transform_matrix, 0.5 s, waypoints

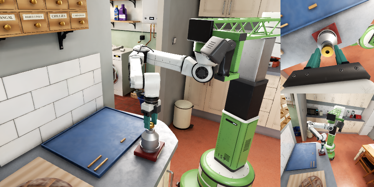R 658 -1 166, 0 0 -100, -94 -35 0, 46. Base. Camera 1120 692 689, -46 -79 -40, -87 50 1
matrix: 0.351 -0.937 -0.001 0.658 -0.936 -0.351 0.005 -0.001 -0.005 -0.001 -1.000 0.166; gripper: 0.046
base: 0.000 0.000 0.000

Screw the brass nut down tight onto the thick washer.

matrix: 0.991 -0.136 0.003 0.658 -0.136 -0.991 0.003 -0.001 0.003 -0.003 -1.000 0.165
